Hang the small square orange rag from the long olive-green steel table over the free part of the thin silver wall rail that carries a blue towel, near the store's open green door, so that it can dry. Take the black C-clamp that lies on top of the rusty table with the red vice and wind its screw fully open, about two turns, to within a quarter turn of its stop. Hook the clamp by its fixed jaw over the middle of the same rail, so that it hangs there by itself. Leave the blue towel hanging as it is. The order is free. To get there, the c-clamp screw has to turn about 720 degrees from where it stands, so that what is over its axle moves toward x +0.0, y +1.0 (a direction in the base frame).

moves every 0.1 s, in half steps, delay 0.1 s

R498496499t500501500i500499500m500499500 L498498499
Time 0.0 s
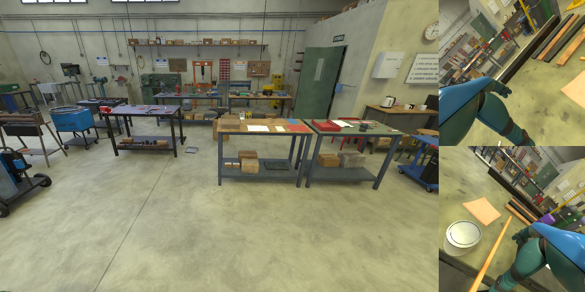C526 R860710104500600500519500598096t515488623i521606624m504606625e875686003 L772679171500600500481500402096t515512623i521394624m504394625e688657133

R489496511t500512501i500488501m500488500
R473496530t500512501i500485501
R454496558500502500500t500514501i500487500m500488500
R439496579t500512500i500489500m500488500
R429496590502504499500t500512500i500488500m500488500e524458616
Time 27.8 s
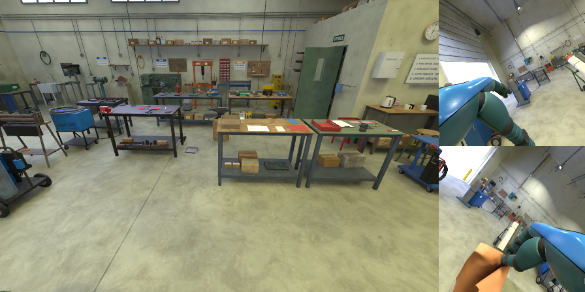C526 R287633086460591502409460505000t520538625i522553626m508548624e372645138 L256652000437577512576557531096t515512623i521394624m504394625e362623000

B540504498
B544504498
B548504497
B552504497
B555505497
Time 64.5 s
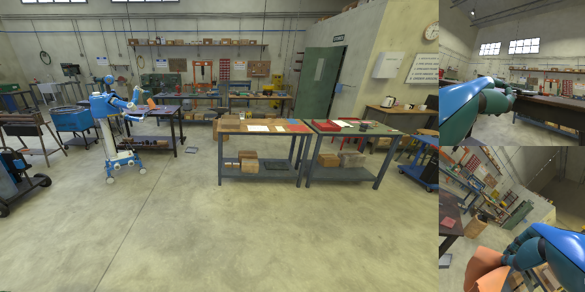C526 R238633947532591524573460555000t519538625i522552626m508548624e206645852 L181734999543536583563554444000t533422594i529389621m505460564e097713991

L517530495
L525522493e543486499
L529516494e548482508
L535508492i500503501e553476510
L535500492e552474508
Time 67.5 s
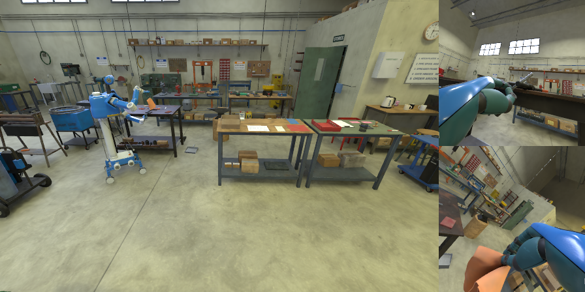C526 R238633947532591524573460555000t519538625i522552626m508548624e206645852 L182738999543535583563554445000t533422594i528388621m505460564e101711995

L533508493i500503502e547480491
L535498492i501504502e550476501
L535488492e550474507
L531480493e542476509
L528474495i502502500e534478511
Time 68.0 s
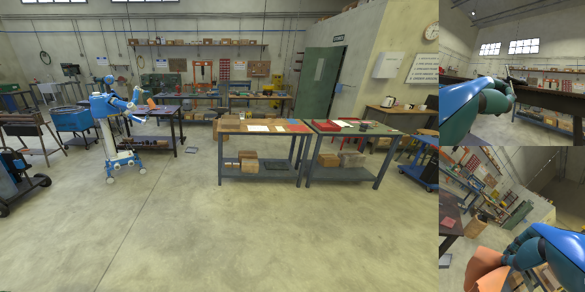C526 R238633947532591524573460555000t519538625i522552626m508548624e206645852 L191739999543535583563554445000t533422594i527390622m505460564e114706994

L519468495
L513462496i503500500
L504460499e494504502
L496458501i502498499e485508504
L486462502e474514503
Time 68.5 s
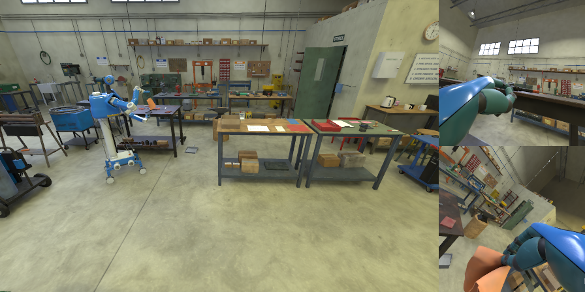C526 R238633947532592524573460555000t519538625i522552626m508548624e206645852 L196733999543536583563554444000t533422594i529393623m505460564e116704996

L478462504e470516504
L471470506i501496499e464518506
L465476508e462518504
L462484506i501496498e462516506
L458494507i500497498
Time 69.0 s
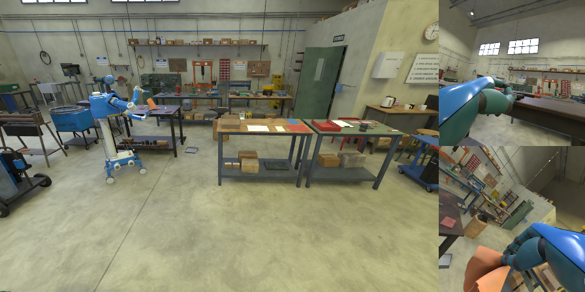C526 R238633947532592524573460555000t519538625i522552626m508548624e206645852 L190725999543536583563554444000t533422594i530391622m505460564e106709997

L460502507
L462510506i499498499
L466518505i498499500
L471524506
L478522504i498499500
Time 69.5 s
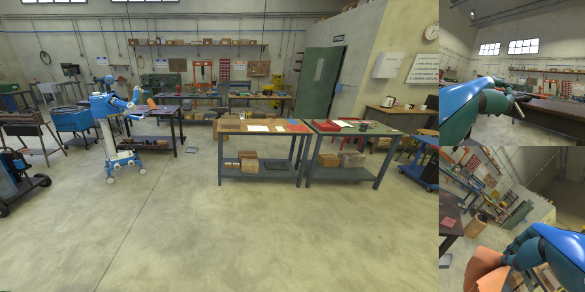C526 R238633947532591524573460555000t519538625i522552626m508548624e206645852 L182727999543536583563554444000t533422594i530389620m505460564e099712998

L488518501
Li498500501
Li498501501
Li498502501
L496498501i499503501
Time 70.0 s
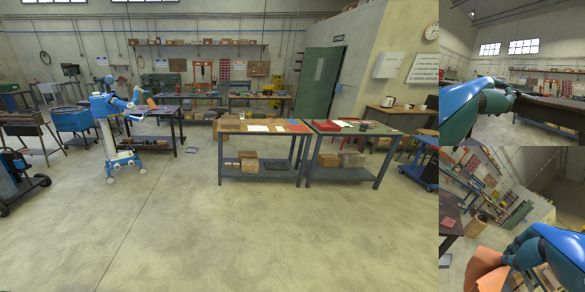C526 R238633947532591524573460555000t519538625i522552626m508548624e206645852 L181731999543536583563554444000t533422594i529387621m505460564e098712998

Li499501500
Li499502501
Li499502501
L496494493
L495490481i500502500e496506476
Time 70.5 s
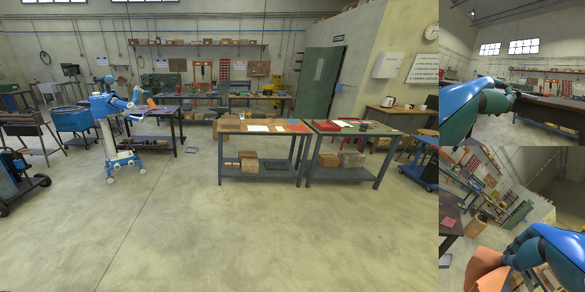C526 R238633947532591524573460555000t519538625i522552626m508548624e206645852 L180731999543536583563554444000t533422594i528389621m505460564e098712998

L492476469e489508468
L484458465e479512460
L478430473500502500500e468512476
L470406490501504502500i501499500
L467398517501516510500
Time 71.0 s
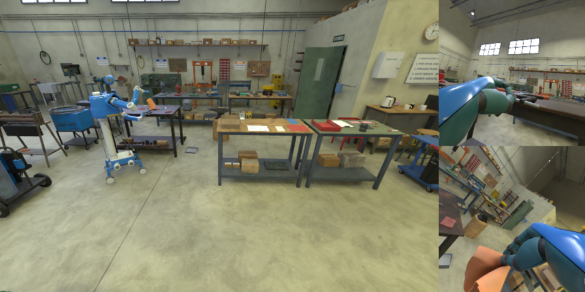C526 R238633947532591524573460555000t519538625i522552626m508548624e206645852 L178722999543536582562554443000t533422594i528391621m505460564e092715992

L468410542501532525500
L473434559502548537500e399498569
L477452567503558543500e387486579
L479468568502562545500e387470593
L484472569503562547500e395446616
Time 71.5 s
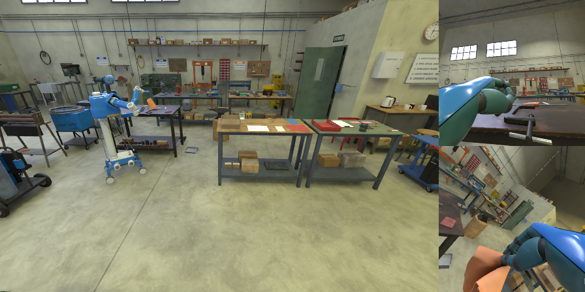C526 R238633947532592524573460555000t519538625i522552626m508548624e206645852 L173706999555547569533564430000t533422594i529390621m505460564e075714999

L486474570503564547500e403424628
L487474568502562545500e412400634
L488474570500564546500e420372638
L487472568501564548500e433342634
L488474570501564548500e446310627
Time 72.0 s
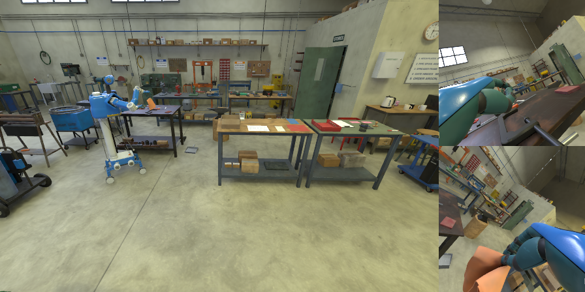C526 R238633947532591524573460555000t519538625i522552626m508548624e206645852 L170701999560571536465565432000t533422594i529390621m505460564e049688999

L489474567501562548500
L491476565500560546500
L494476560500556544500
L494478555498550540500
L495478549498540532500
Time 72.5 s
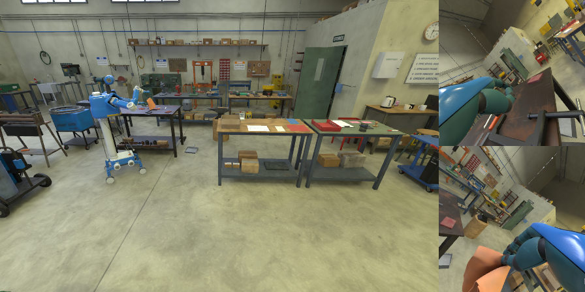C526 R237633947532591524573460555000t519538625i522552626m508548624e206645852 L168697999541590512417543463000t533422594i529390621m505460564e047643999

L493482541499532525500
L493486533500528523500
L494488533500528523500
L497486534501530525500
L497486536499536527500e536510511
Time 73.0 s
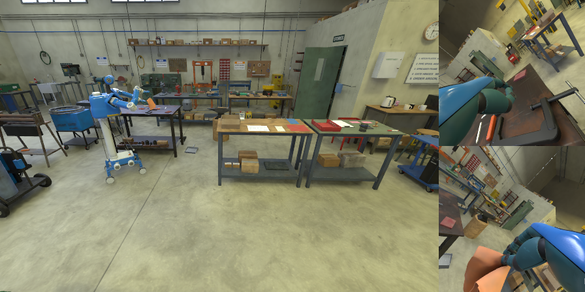C526 R237633947532591524573460555000t519538625i522552626m508548624e206645852 L166694999523597504404524487000t533422594i529390621m505460564e054627999

L497484536500540529500e543528513
L498486532498540530500
L498486530499536525500
L498490517500524516500
hold
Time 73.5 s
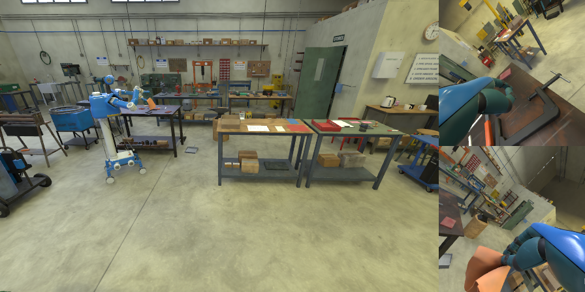C526 R237633948532592524573460555000t519538625i522552626m508548624e206645852 L165692999502600499401502516000t533422594i529390621m505460564e064633999

L498496499
hold
hold
hold
hold
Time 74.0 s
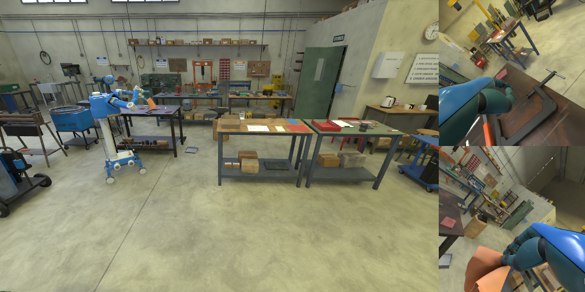C526 R237633947532591524573460555000t519538625i522552626m508548624e206645852 L165691999501600500402501518000t533422594i529390621m505460564e064633999

hold
hold
Lt500500501
Lt500510511i498501501m500501507
Lt496530525i495502502m500496531
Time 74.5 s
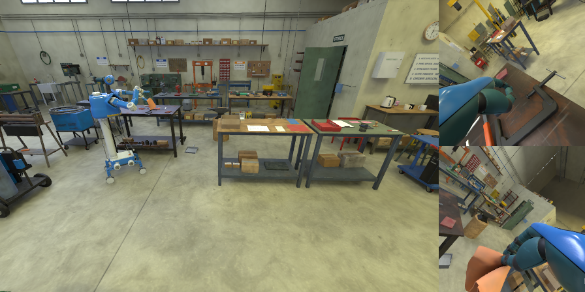C526 R237633947532591524573460555000t519538625i522552626m508548624e206645852 L165692999501600500402501518000t533422595i529390621m505460565e064633999

Lt490567530i493504503m499473553
Lt487570519m499441550
Lt487553504m499446527
Lt491531495
Li499500500m500482499
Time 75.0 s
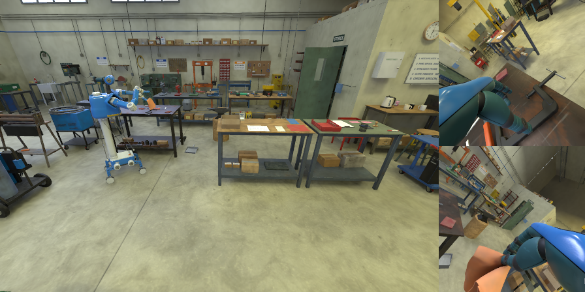C526 R237633947532591524573460555000t519538625i522552626m508548624e206645852 L165692999501600500402501518086t518501626i522394624m504406626e064633999

hold
hold
hold
hold
hold
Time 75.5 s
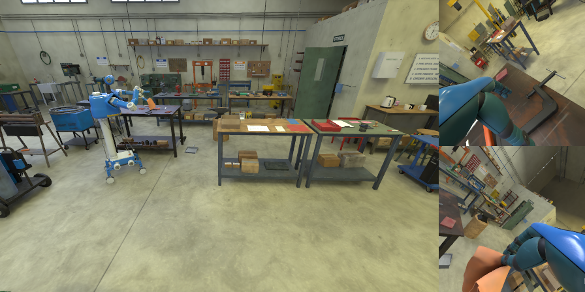C526 R237633947532591524573460555000t519538625i522552626m508548624e206645852 L165692999501600500402501518096t515512623i521394624m504394625e064633999

hold
hold
hold
hold
hold
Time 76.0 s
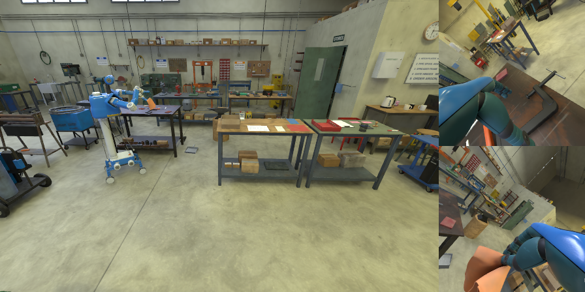C526 R237633947532591524573460555000t519538625i522552626m508548624e206645852 L165692999501600500402501518096t515512623i521394624m504393625e064633999

hold
hold
hold
hold
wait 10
L501506512t500485501i500509501m500510500
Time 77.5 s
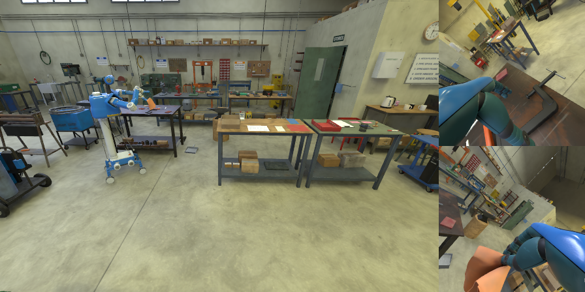C526 R237633947532591524573460555000t519538625i522552626m508548624e206645852 L165692999501600500402501518096t515512623i521394624m504393625e064633999

L505518526t500483501i500512501m500513500
L510532543t500485500i500514500m500512500
L513538555500502500500t500487500i500512500m500512500
L513542561t499492500i500513500m500512500
L513542563t500492500i500512500m500512500
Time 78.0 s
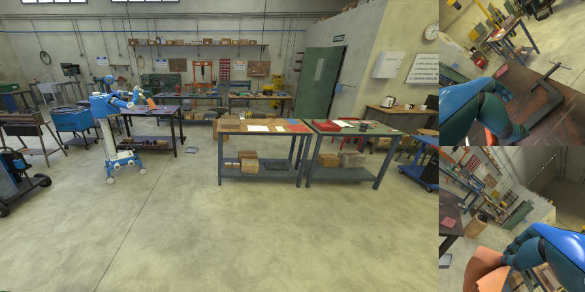C526 R237633947532591524573460555000t519538625i522552626m508548624e206645852 L168699999501600499402501519060t515489624i521415625m504413625e071639999

L512544559502500501500t500495500i500505500m500505500
L513546555i500503500m500505500
L509548541t500498500i500503500m500501500
L506546529t501489499i500509499m500504499
L503540518t500496500i500503500m500502500
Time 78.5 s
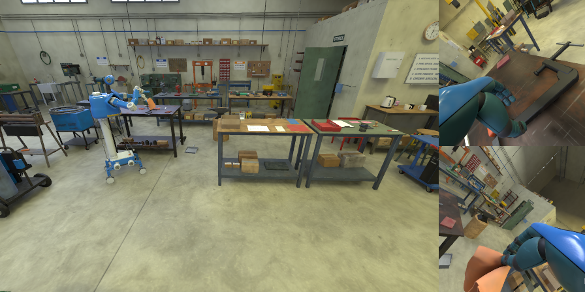C526 R238633948532592524573460555000t519538625i522552626m508548624e206645852 L170710999500600500402500519044t516482624i521425625m504421625e083648999

L501538512t500502500i500498500
L499534504
L500534500
L499528498e515512496
L499522498500502500500e517506495
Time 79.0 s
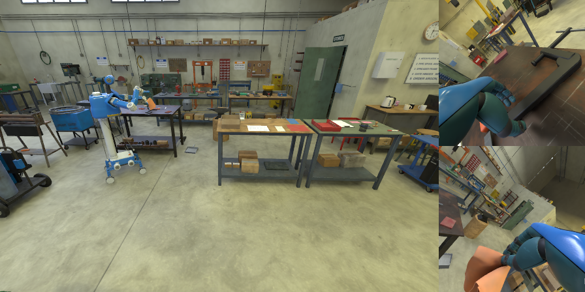C526 R237633947532591524573460555000t519538625i522552626m508548624e206645852 L171720999500600500402500519046t515483624i521423625m504423625e087653999

Le512502497
L499502496500500500500
hold
hold
L498496499
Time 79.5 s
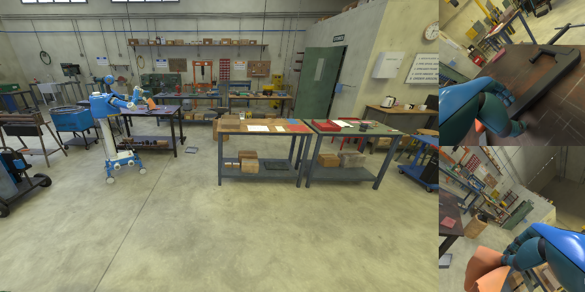C526 R237633947532591524573460555000t519538625i522552626m508548624e206645852 L171721999500600500402500519046t515483624i521423625m504423625e088653999

hold
hold
hold
hold
hold
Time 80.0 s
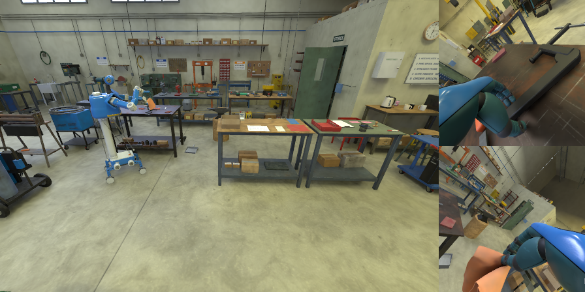C526 R237633947532591524573460555000t519538625i522552626m508548624e206645852 L171721999500600500402500519046t515483624i521423625m504423625e088653999

Lt500496500i500504500m500505500
hold
Lt500496500i500504500m500505500
Lt500497500i500504500m500505500
Lt500497500i500504500m500505500
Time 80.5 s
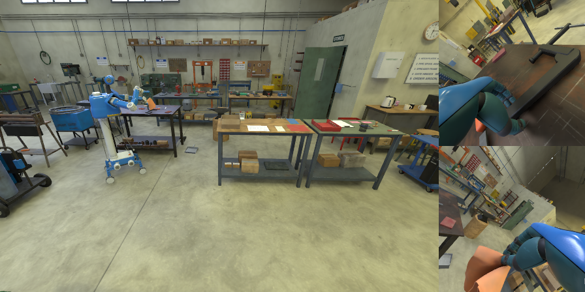C526 R237633947532591524573460555000t519538625i522552626m508548624e206645852 L171721999500600500402500519037t516480624i521427625m504428625e088653999

Lt500497500i500504500m500505500
Lt499497500i500504500m500505500
Lt499497500i500504500m500505500
Lt500497500i500504500m500499500
Lt500502500i500504500
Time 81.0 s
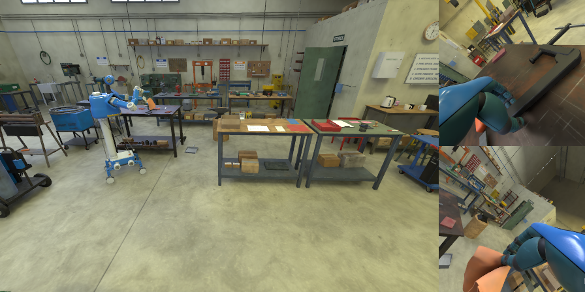C526 R238633947532592524573460555000t519538625i522552626m508548624e206645852 L171721999500600500402500519026t515475624i521434625m504433626e088653999

Lt500497499i500502499m500503499
Lt501486497i500509497m500508498
Lt503473491i500516494m500511496
Lt503471488i499520492m500512495
Lt503472489i499519493
Lt503472489i499520493m501513496
Lm501513495
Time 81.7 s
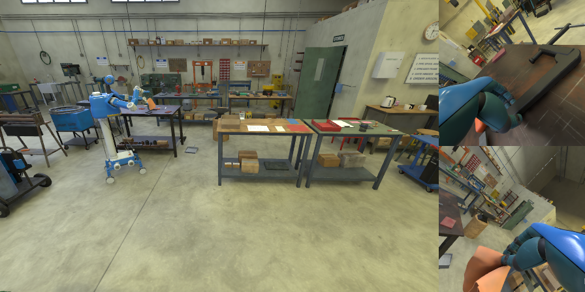C526 R238633947532592524573460555000t519538625i522552626m508548624e206645852 L171721999500600500402500519018t515469623i521437625m504436625e088653999

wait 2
L497488497506500498500
L496478495510500497500
L496466493516500498500
L497452490521500494500
L496440485528500495500
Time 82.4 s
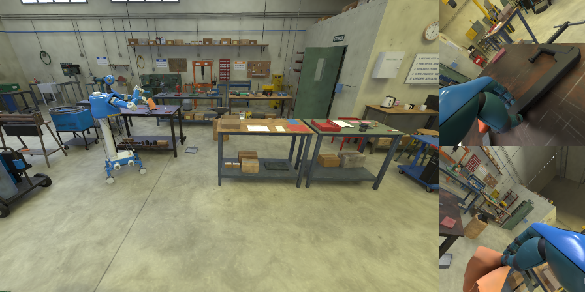C526 R238633948532592524573460555000t519538625i522552626m508548624e206645852 L171718999501600509402499519018t516470623i521437625m504437625e081650999

L494430477531500493500
L495426472533500493500
L493426469533500493500
L492432465533502493500
L494434462535502492500
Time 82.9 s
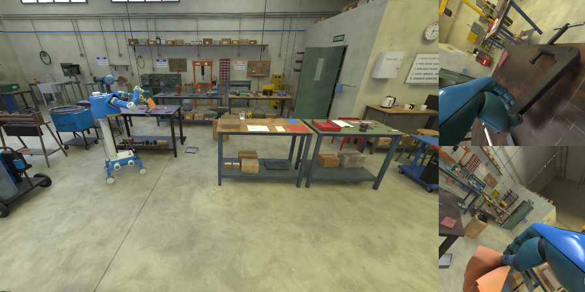C526 R238633948532592524573460555000t519538625i522552626m508548624e206645852 L170705999506594534402499519018t516470623i521437625m504437625e068638999

L493436458535502492500
L492440457535502492500
L492442455535502492500
L489444453536504494500
L489448451536504496500
